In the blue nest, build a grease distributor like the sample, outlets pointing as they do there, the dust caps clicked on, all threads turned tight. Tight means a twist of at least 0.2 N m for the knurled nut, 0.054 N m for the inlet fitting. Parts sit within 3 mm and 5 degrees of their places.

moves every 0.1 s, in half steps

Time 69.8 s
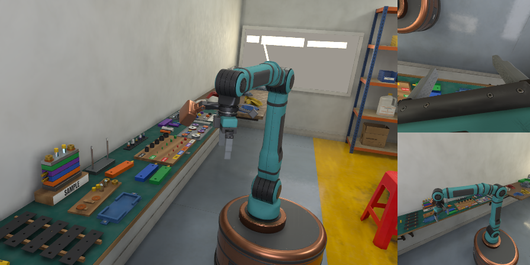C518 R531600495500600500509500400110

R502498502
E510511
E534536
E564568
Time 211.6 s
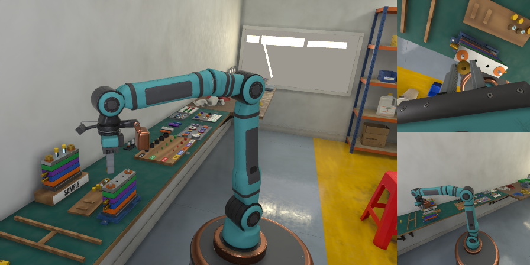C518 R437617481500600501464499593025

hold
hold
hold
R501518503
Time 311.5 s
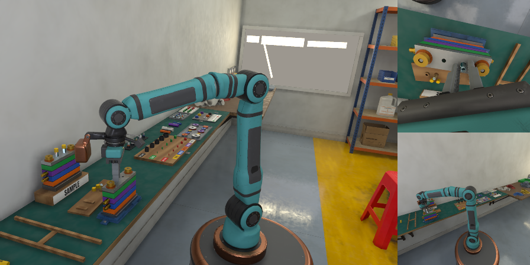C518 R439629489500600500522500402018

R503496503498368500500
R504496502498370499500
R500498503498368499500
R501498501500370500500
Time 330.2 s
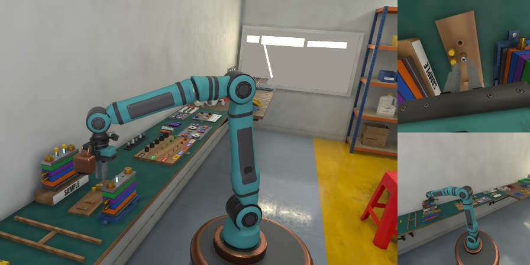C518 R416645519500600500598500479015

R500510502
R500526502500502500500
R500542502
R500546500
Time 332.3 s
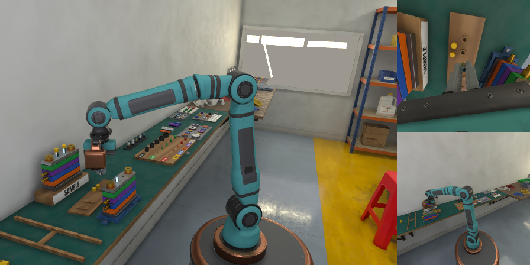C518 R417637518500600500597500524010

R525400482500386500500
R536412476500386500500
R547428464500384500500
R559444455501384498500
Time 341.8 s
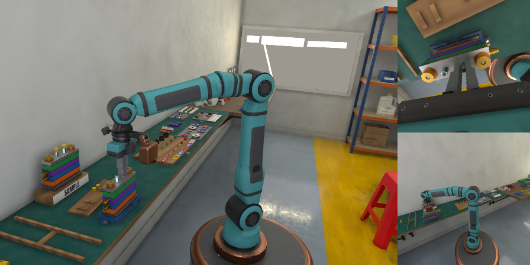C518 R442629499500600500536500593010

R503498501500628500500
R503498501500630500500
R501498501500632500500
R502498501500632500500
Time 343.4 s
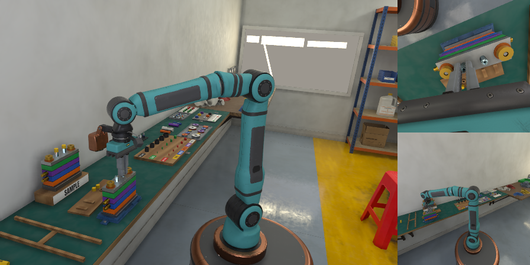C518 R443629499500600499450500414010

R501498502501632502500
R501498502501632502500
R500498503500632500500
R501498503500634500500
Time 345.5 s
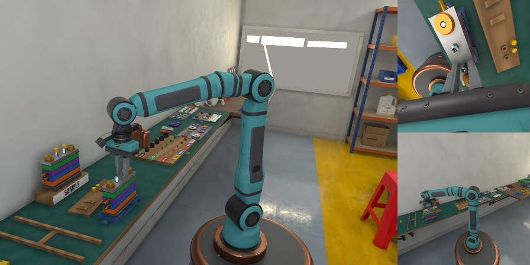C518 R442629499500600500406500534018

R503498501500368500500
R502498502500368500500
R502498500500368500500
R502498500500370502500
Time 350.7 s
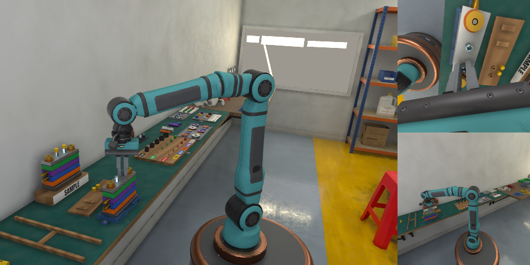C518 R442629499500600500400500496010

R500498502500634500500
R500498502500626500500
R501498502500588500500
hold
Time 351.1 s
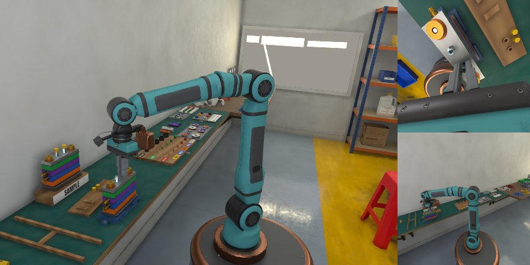C518 R442629499500600500424500565010

R501498502500512500500
hold
hold
R501498501500500500510
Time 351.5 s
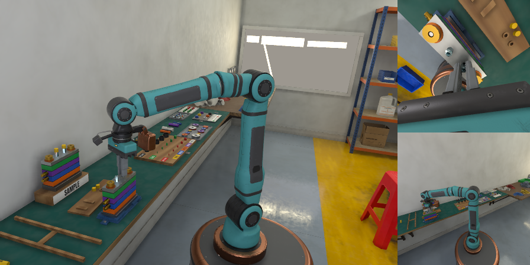C518 R442629499500600500428500569010

R501498501500500500508
hold
hold
R503496503500492500500
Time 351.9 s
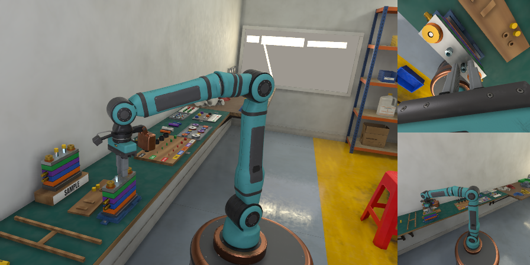C518 R442629499500600500427500569018

R503496503500456500500
R501498501500414500500
R501498502500382500500
R501498502500370500500
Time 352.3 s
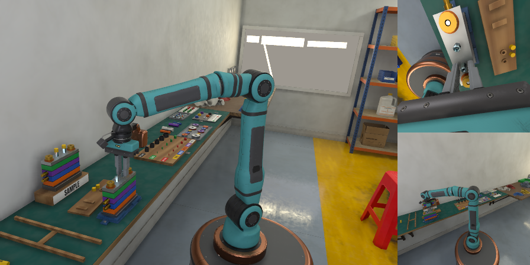C518 R442629499500600500403500525018

R503498501500368500500
R502498502500368500500
R502498500500370502500
R502498500500370502500
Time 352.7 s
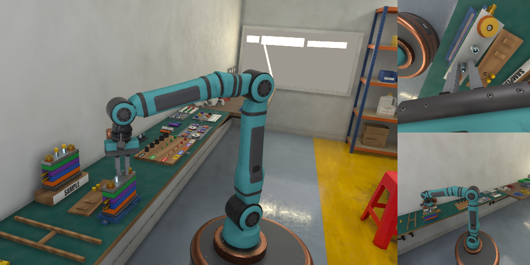C518 R442629499500600500415500448018

R502496501499370502500
R502496501500368500500
R501498501500368500500
R502498503500368500500
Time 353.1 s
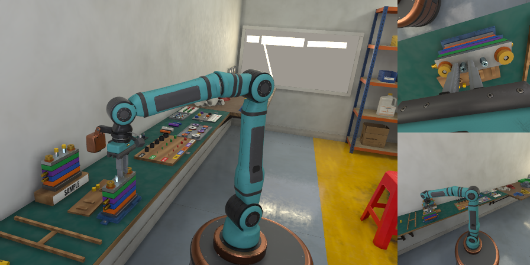C518 R442629499500600500478500403018

R503498503500370500500
R502496502498370500500
R502498500498370500500
R501498502498368499500
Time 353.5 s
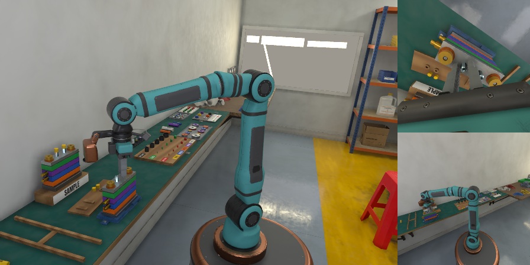C518 R442629499500600500554500416018

R501498503500368500500
R502498501500368500500
R501498502500370500500
R501498502500370500500
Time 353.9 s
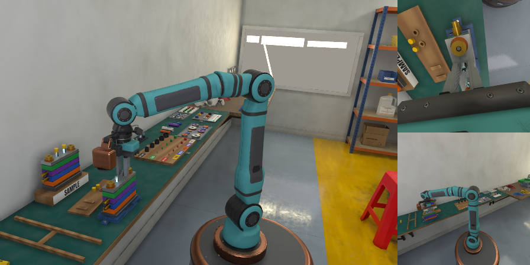C518 R442629499500600500598500480018

R501496502500370500500
R502496502500368500500
R502498500500368500500
R502498501500368500500
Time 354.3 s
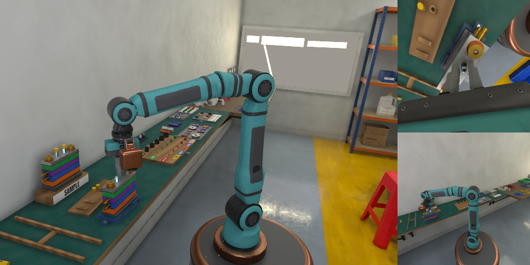C518 R442629499499600500588500547018

R502498501500370500500
R502498501501376498500
R501498502502406499500
R501498502500444500482
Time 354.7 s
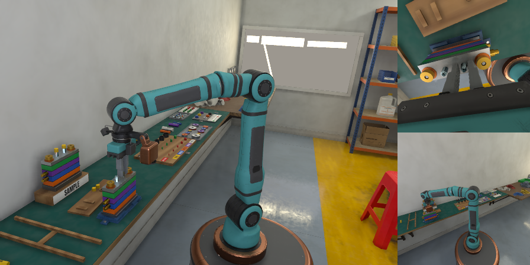C518 R442629499500600500529500596017

R503498501500476500500
R502496501
hold
R502496501500508500500
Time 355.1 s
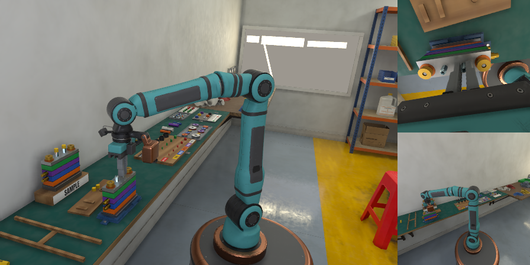C518 R442629499500600500523500597010

R502496501500546500500
R502496501500588500500
R503496501500620500500
R503496501500630500500
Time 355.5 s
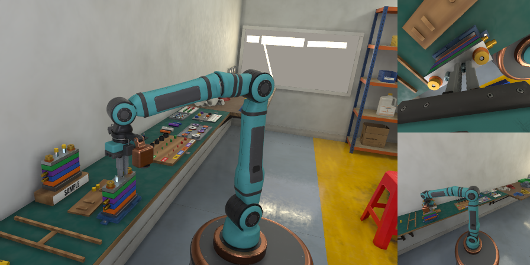C518 R442629499500600501568500573010

R501496502498632501500
R502496501499632502500
R502496501499632502500
R502496501500634500500
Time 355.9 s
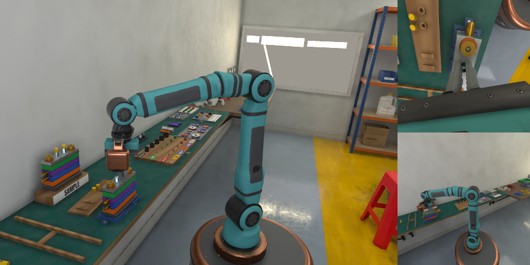C518 R442629499500600500600500502010

R502496500500634502500
R500496500500632502500
R500496500499632502500
R500498500498632501500
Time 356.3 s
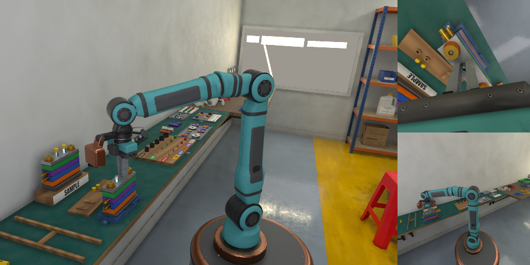C518 R442629499500600500577500436010

R500496500498632501500
R500496500500632500500
R500496500502632501500
R499496502502634501500
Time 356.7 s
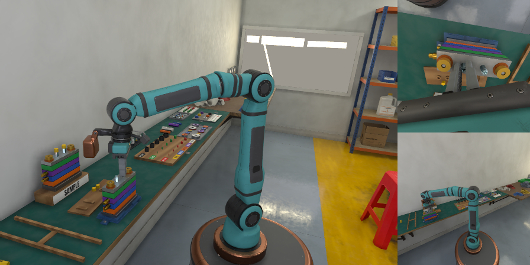C518 R443629499501600500498500400010

R500498502500634502500
R500498502500632502500
R501498502501632502500
R499496503500632500500
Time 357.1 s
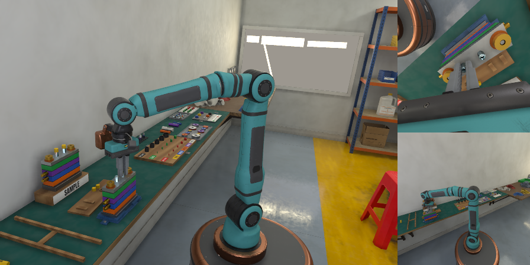C518 R442629499500600500426500432010

R500496503500634500500
R500498503500632500500
R501498503502632501500
R501498502502632500500
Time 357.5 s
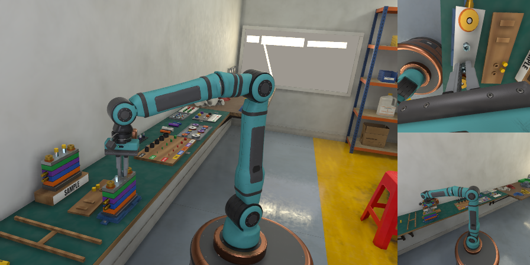C518 R442629499500600500400500506010

R502498502500632500500
R501496504500626500500
R501496504500588500500
hold
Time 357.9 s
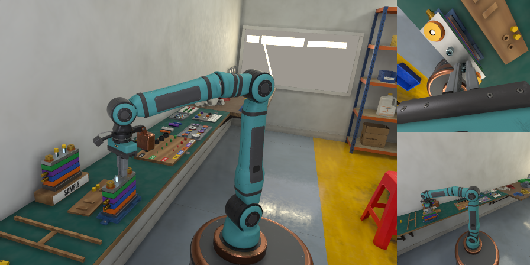C518 R442630499499600500426500567010

R503496503500512500500
hold
hold
R503496503500500500510
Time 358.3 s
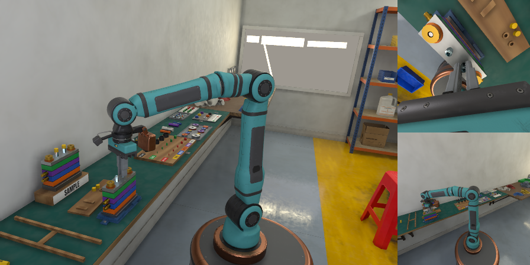C518 R442630499499600500428500569010

R503496503500500500508
hold
R501498501
R500498500500492500500
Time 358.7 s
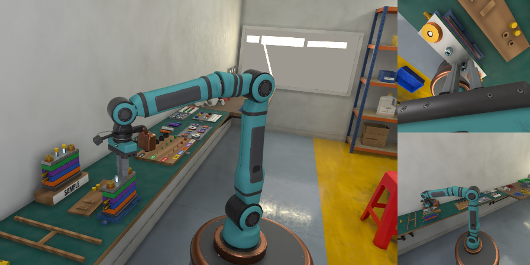C518 R442629499499600500428500569018

R500498500500454500500
R501498501500412500500
R501498502500380500500
R501498502500372500500
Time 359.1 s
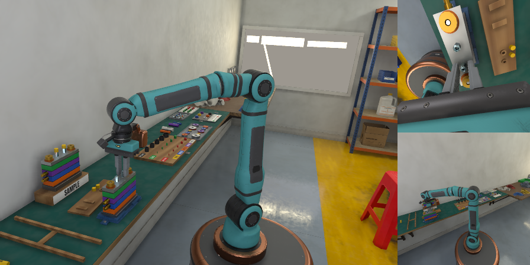C518 R442629499500600500406500534018

R503498501500370500500
R502498502500368500500
R502498502500368500500
R502498500500368502500
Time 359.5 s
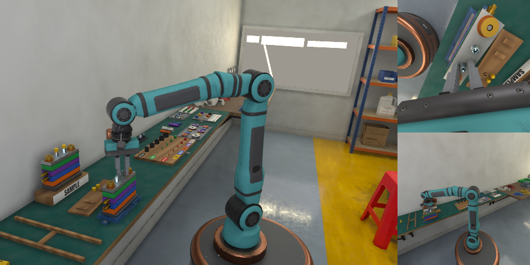C518 R442629499501600500415500448018

R502498501499370502500
R502498501499370502500
R501496502500370500500
R501498502500368500500
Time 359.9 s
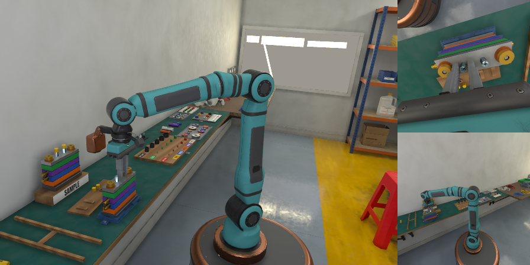C518 R442629499500600500477500403018

R503498501500368500500
R502498502500368500500
R502496502500370500500
R501496502498370499500
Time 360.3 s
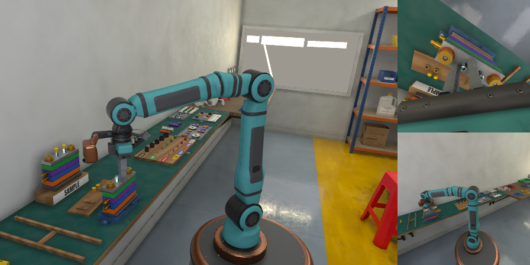C518 R442629499500600501546501411018

R502498501497370501500
R502498501497368500500
R501498502500368500500
R501498502500368500500
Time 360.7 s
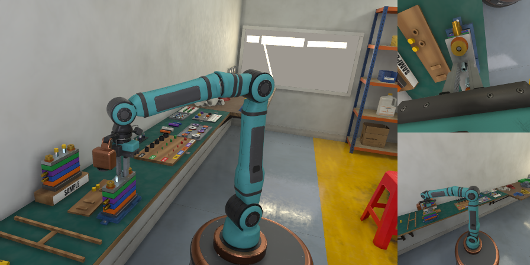C518 R442629499500600500598500480018

R503498501500370500500
R502498502500370500500
R502496502500370500500
R501498502500368500500
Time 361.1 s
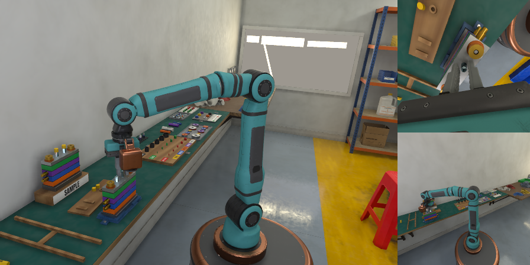C518 R442629499500600500583500556018

R502498501500368500500
R502498501500376500500
R503496500500408500500
R501496502500444500482
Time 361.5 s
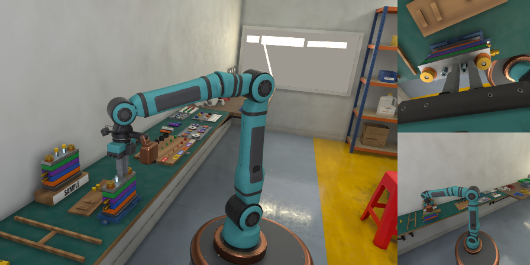C518 R442629499500600500533501594018

R503498501500476500500
hold
hold
R502498501502508500500
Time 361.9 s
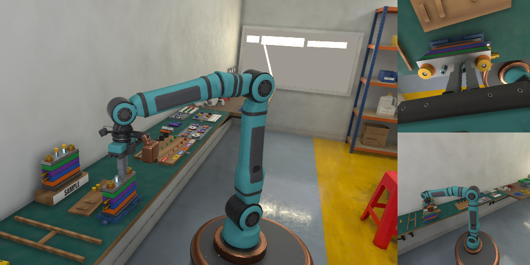C518 R442629499500600500523500597010

R502498501500544500500
R502498501500588500500
R501498502500620500500
R501498502500630500500
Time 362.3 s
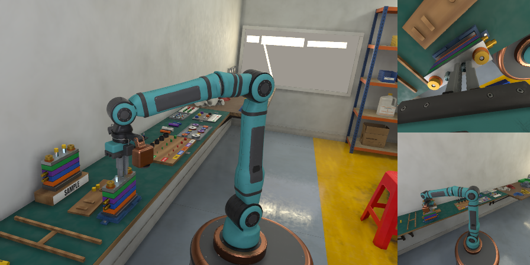C518 R442629499500600500568500573010

R501498502500632500500
R502498501499632502500
R502498501499634502500
R502498501499632502500
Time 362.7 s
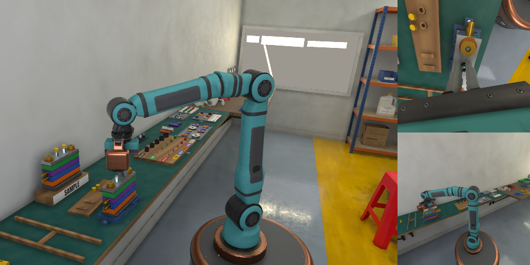C518 R442629499500600500600500501010

R500498500500632500500
R500498500500632500500
R500498500501634502500
R500498500501634502500
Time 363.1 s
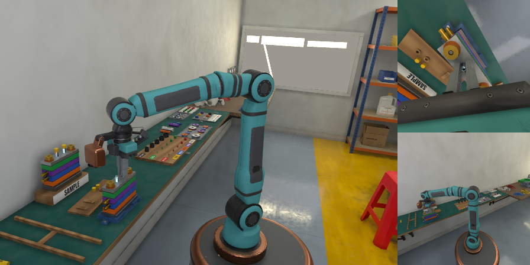C518 R442629499501600500570500429010

R500498500500632503500
R500498500499632502500
R500498500499632502500
R499498502500632500500
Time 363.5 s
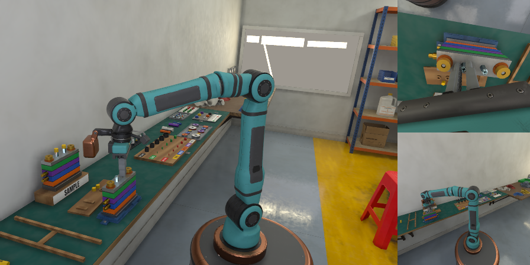C518 R442629499500600500498500400010

R500498502502632502500
R500498502502632502500
R501498502501634502500
R501498502500634500500
